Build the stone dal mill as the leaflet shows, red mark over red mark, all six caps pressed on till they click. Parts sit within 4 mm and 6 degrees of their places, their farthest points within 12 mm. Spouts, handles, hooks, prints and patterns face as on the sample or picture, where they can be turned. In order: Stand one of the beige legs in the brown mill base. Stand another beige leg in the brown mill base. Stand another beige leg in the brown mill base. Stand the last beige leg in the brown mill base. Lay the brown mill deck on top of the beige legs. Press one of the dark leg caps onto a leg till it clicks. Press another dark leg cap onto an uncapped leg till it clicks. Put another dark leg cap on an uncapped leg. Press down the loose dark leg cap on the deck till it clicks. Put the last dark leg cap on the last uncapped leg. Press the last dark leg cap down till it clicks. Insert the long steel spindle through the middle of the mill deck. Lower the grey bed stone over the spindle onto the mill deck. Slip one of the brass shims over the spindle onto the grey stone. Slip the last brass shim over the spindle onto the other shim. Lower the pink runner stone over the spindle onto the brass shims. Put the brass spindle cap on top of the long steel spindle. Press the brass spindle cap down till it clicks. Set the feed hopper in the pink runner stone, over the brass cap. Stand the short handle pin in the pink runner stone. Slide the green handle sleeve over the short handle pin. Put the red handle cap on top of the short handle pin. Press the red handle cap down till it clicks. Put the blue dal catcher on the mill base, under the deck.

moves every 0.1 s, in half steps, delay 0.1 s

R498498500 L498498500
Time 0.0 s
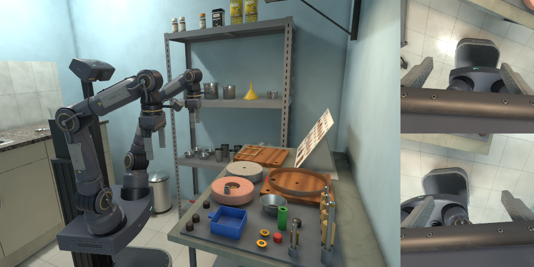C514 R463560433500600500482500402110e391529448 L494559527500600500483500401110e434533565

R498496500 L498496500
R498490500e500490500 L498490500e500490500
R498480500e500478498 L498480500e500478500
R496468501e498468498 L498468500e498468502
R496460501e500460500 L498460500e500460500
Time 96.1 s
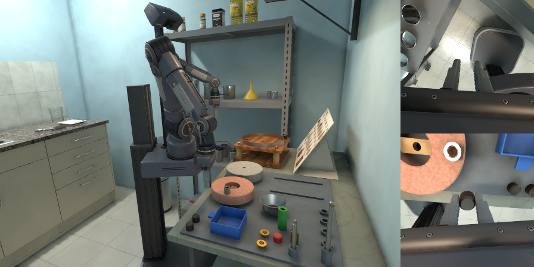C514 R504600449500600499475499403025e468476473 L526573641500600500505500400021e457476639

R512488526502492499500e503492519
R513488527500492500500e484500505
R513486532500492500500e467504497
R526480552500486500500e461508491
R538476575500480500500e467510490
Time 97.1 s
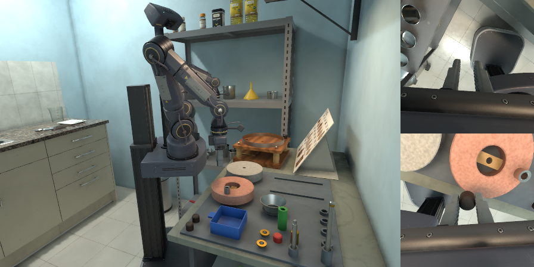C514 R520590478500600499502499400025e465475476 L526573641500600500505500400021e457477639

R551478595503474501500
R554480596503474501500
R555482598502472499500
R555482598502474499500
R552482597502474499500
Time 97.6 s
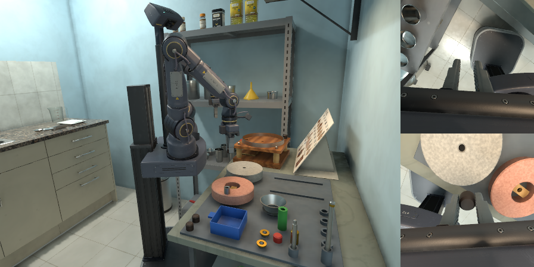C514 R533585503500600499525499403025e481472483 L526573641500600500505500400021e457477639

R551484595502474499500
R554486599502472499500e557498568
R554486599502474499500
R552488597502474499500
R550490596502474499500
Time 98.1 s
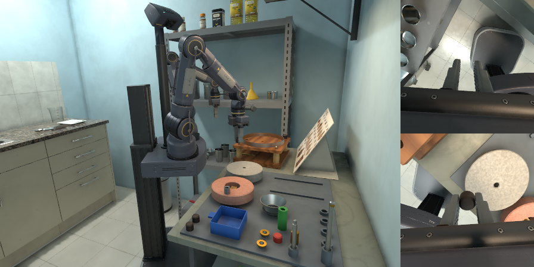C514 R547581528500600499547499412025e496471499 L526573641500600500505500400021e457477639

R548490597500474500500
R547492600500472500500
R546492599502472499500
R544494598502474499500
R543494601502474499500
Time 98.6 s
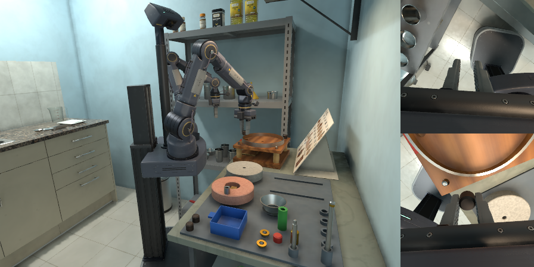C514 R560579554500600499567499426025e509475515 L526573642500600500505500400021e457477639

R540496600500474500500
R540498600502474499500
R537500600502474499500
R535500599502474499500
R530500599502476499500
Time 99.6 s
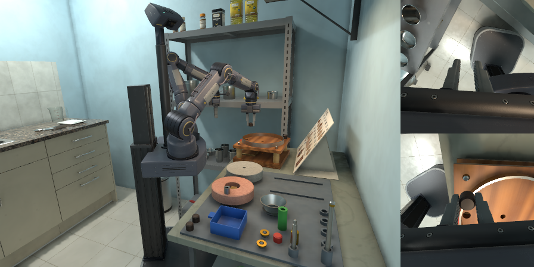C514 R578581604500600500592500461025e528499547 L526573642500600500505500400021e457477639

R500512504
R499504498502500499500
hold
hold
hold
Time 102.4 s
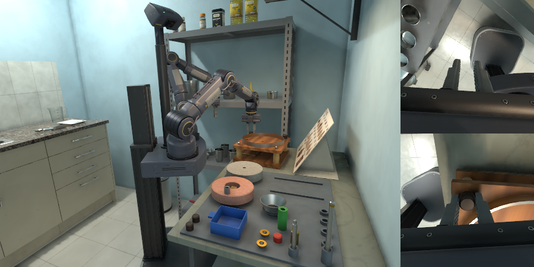C514 R579596606500600500593500463025e532507551 L526573642500600500505500400021e457476639

hold
hold
R498508497
R498504497
R498498497
R499494498
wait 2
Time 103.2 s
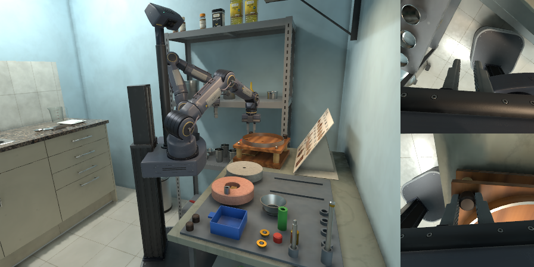C514 R579596606500600500593500463025e532507551 L526573642500600500505500400021e457477639

R499494498499500498510
R499494498499500498508
hold
R498494497500500500500
R498496497
R498488497
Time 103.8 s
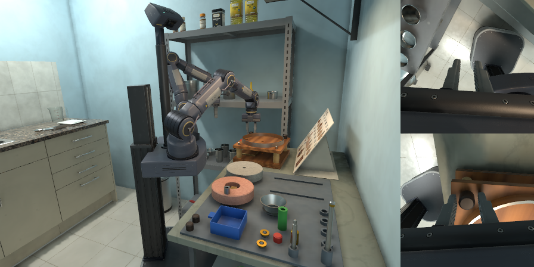C514 R579595606500600500593499463033e532506551 L526573642500600500505500400021e457477639

R496476498
R496456493500502500500
R493440481500506500500e481466486
R487442454500516500500
R477458427500526500511
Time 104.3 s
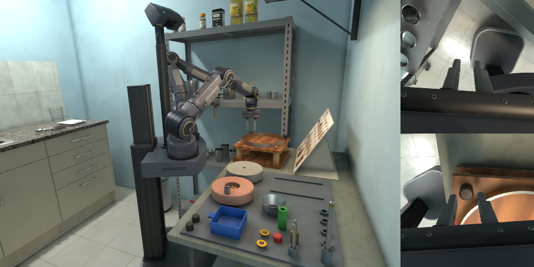C514 R579587605500600500592500461033e529502549 L526573642500600500505500400021e457477639

R470476405500534500500
R467488396500538500500
R463496391500538500500
R462496392500538500500
R459498391500540500500
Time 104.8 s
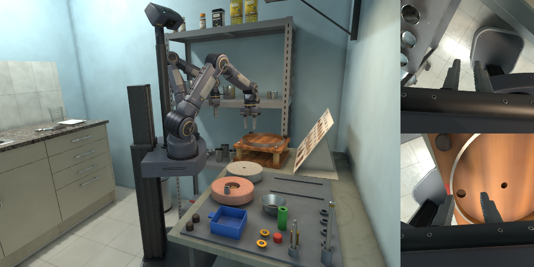C514 R572581582501600500577499437044e521486534 L526573642500600500505500400021e457476639

R457498395499538503500
R455500396499538503500
R456500398500538500500
R453502397500540500500
R452502398498540501500
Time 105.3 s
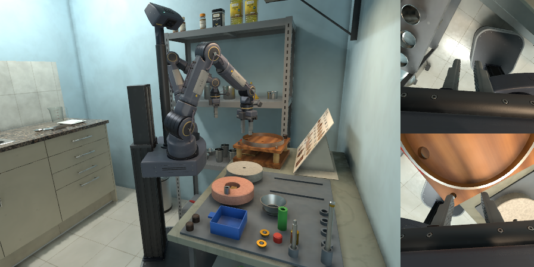C514 R561581555500600500551500414044e510476517 L526573642500600500505500400021e457476639

R450504396498538501500
R450506399500538500500
R448506400500538500500
R449506402498538501500
R448508400498540501500
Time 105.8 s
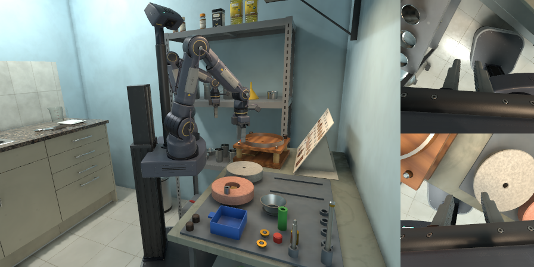C514 R549583529500600501518501402044e497471501 L526573641500600500505500400021e457476639

R445510400498540501500
R444510401500538500500
R445510402500538500500
R445512402497538499500
R446514404497538499500
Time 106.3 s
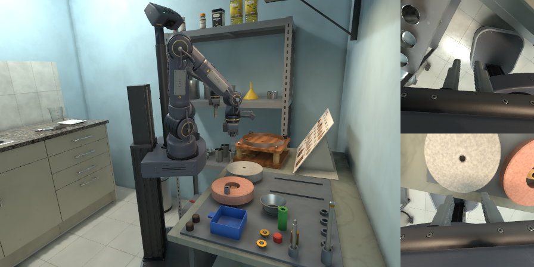C514 R535585503500600501483501402044e482472485 L526573641500600500505500400021e457476639

R446514404498538501500
R446514401498540501500e431522459
R446516401498540501500
R448516403498538501500
R444516398498540501500
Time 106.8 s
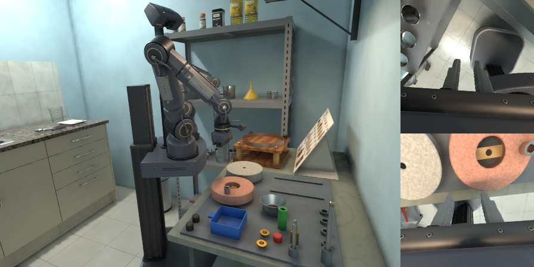C514 R521589478500600501450501413044e464477473 L526573641500600500505500400021e457477639

R445518400497540499500
R447520399497538499500e490500504
R450520399498538501500e510496501
R450520399498538501500e519500493
R449522397498540501500e496516472
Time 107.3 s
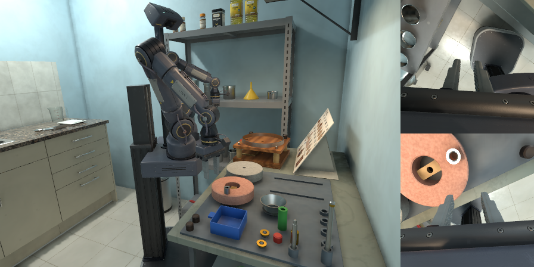C514 R507594453500600501423501436044e458478473 L526573641500600500505500400021e457476639

R450524396498538501500e473532453
R452526403498536501500e464540447
R457528414498534501500e469540451
R466530432498528501500
R480528458498516501500
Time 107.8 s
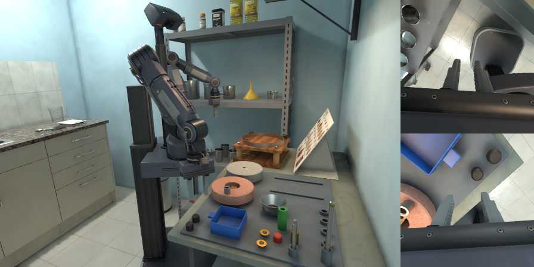C514 R494601429500600501406500465044e452486462 L526572641500600500505500400021e457477639

R492522479
R498512494
hold
hold
hold
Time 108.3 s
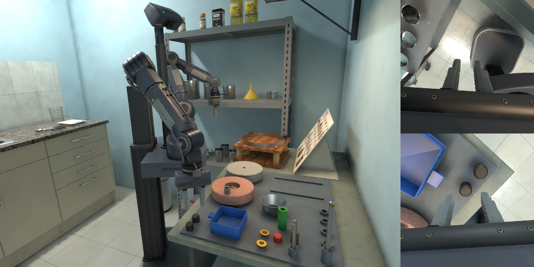C514 R491606423500600500404500472044e450491457 L526573641500600500505500400021e457477639

hold
R501498502500502500500
hold
R501498502
R501498502
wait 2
R501508502
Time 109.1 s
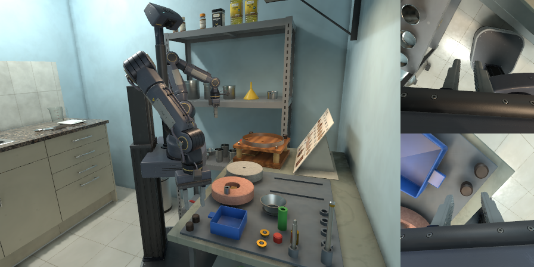C514 R492606423500600500404500472044e450491457 L526573641500600500505500400021e457477639

R501518502499500498500
R501534502
R499544503
R501544502
R501538502
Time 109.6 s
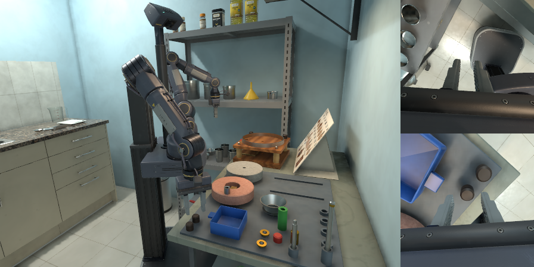C514 R492612423500600500404500472044e450495453 L526573641500600500505500400021e457477639

R500526500
R499518503
R498508501
hold
hold
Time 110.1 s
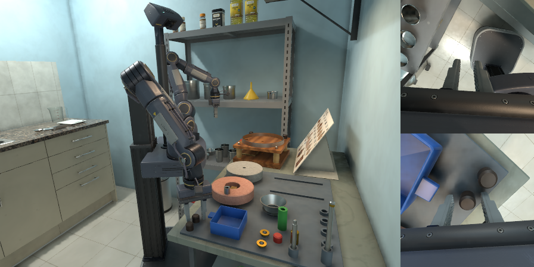C514 R492619423500600500404500472044e450499448 L526573641500600500505500400021e457477639

R501498502500498500460
R501498502500498500460
R500498500500500500460
R500500500500500500464
hold
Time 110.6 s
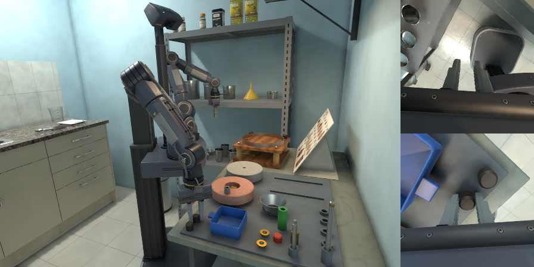C514 R492619423500600500404500472025e450499448 L526573641500600500505500400021e457477639

hold
R499498503
R499490503
R501478502
R505458508
R511440521500498500500
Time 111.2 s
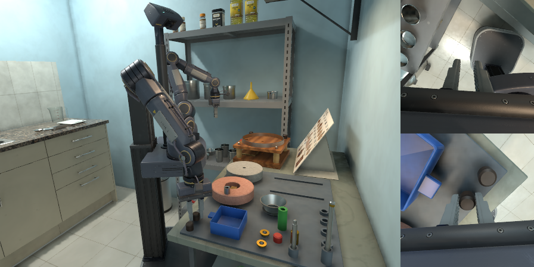C514 R492616423500600500404500472025e450498449 L526573641500600500505500400021e457477639

R524430542500496500500
R540430562500492500500
R548440576500490500500
R552450581502490499500
R551460576502492499500
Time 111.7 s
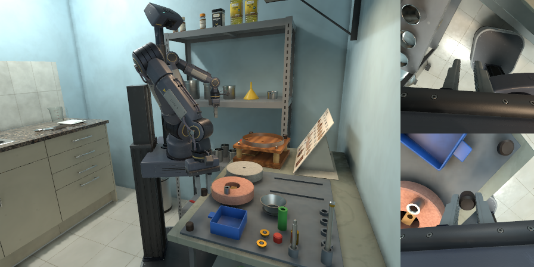C514 R501600437500600499406500466025e457483464 L526573641500600500505500400021e457477639

R548466571502492499500e536468548
R550470570500492500500e508484528
R554468577500490500500
R562468582502488499500
R567472586502488499500
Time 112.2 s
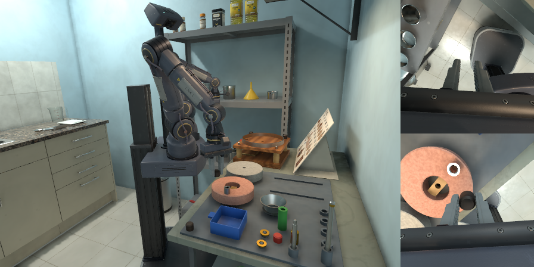C514 R515591457500600499409500459025e464476474 L526573641500600500505500400021e457477639

R569476586502488499500
R571480585500488500500
R573482584502488499500
R573486584502488499500
R573488581501490497500
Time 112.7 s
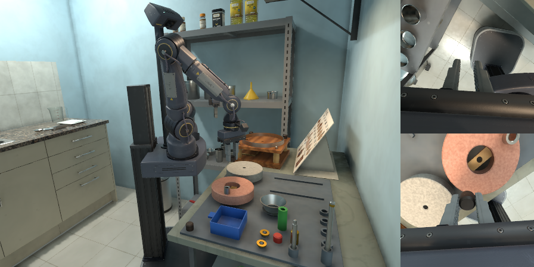C514 R533586479500600500414499450025e475473479 L526573641500600500505500400021e457477639

R577490579501490497500
R578492578502488499500
R580492577502488499500
R580494577500488500500
R582494576502488499500
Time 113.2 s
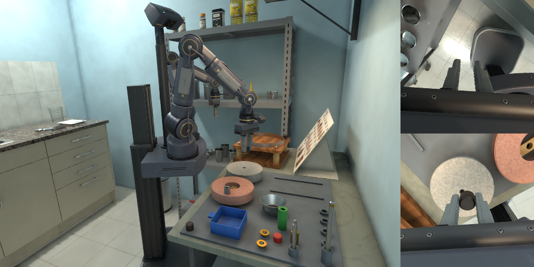C514 R553584499500600500419500441025e494471494 L526573641500600500505500400021e457477639

R580494573502488499500
R581492572501490497500
R586490571499488498500
R586490571500488500500
R584490568502488499500
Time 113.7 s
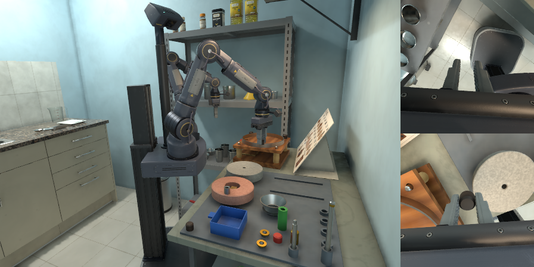C514 R574583519500600499426499433025e511476508 L526573641500600500505500400021e457477639

R583488563502490499500
R577490558502490499500
R567496550499492498500
R546506535499494498500
R526512519
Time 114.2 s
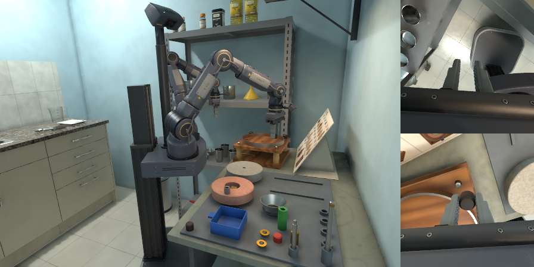C514 R594581534500600499432499427025e525485519 L526573642500600500505500400021e457477639

R510514505502498499500
R503508501
hold
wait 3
R496498498
R495498496
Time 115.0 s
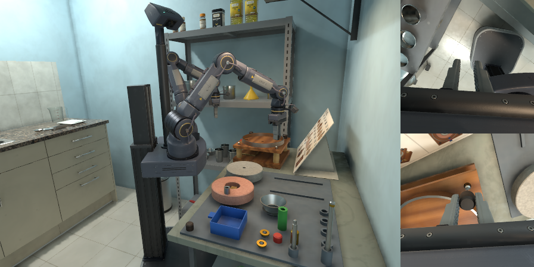C514 R597584536500600500433500426025e529488521 L526573642500600500505500400021e457477639

hold
hold
hold
R499508498
R499516498
R499526498
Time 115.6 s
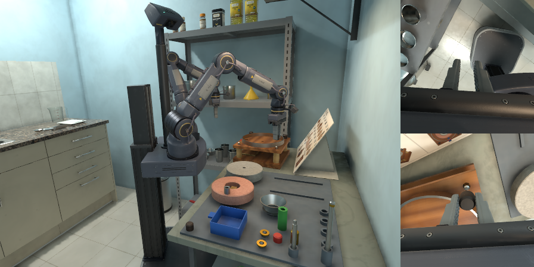C514 R596584535500600500433500426025e529488521 L526573642500600500505500400021e457477639

R500530500
R500530500
R499524498
R499516498
R497512499
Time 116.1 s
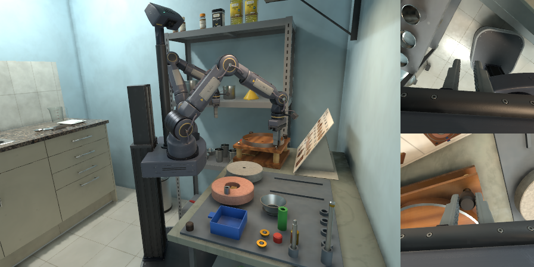C514 R597591535500600500433500426025e531491522 L526573642500600500505500400021e457477639

R497512499
R497514499
R499516498
R499516498
R499514498
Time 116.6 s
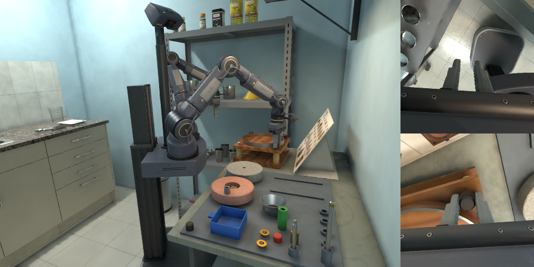C514 R597595535500600500433500426025e533492522 L526573642500600500505500400021e457477639

R497514499
hold
R496514498
hold
hold
R496508498
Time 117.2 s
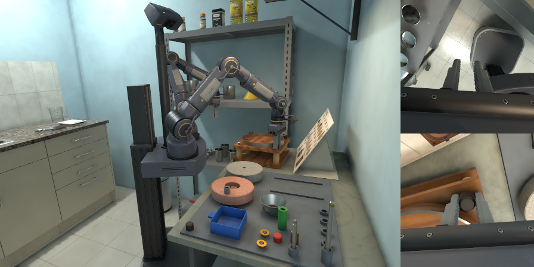C514 R597596535501600500433500426025e533493522 L526573642500600500505500400021e457476639

R499504498
R499498498
R499494498
hold
hold
hold
